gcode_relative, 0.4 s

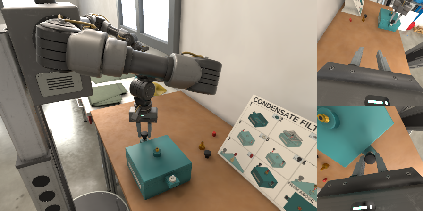R 311 -155 933, 0 0 -100, -89 45 0, 30. L 487 240 1035, -2 -85 -53, -100 1 1, 40. Base. Camera 81 -813 1454, 36 80 -48, 91 -41 0

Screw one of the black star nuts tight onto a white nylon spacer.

T1 G91 G1 X0.0 Y0.0 Z0.0 A0.0 B0.0 C0.0 S47.4
